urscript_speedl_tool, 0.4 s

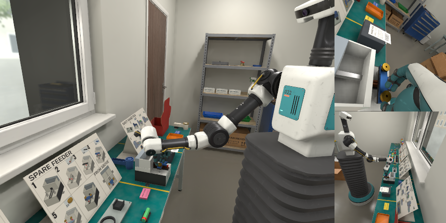R -19 542 890, 0 100 0, 60 0 80, 28, tips 15 26 124, 24 69 125, 6 69 125, -10 40 66, -21 39 59. Base. Camera 1424, 1 27 96, 100 -4 0

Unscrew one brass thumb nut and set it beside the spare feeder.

speedl(in_tool([0.000, -0.001, 0.018, 0.01, 0.00, 0.52]), a=5)
rq_move(164)
set_thumb([0.000, 0.000, 0.000])
set_index([0.000, 0.000, 0.000])
set_middle([0.000, 0.000, 0.000])
set_ring([0.000, 0.000, 0.000])
set_little([0.000, 0.000, 0.000])
set_base([0.000, 0.000, 0.000])
